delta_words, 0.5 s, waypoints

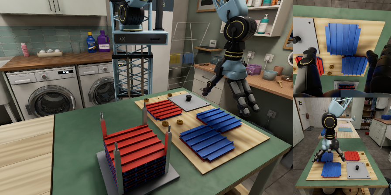R 323 297 585, 0 100 0, 45 0 -89, 152, tips 0 -93 176, 30 123 159, 0 90 179, -30 125 157. Base. Camera 413, 0 44 90, 100 -1 0

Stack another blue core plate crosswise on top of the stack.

R right 5 down 88 away 3 ccw 1 close 1t500500500i500502498m500500500r500500500 B500500500
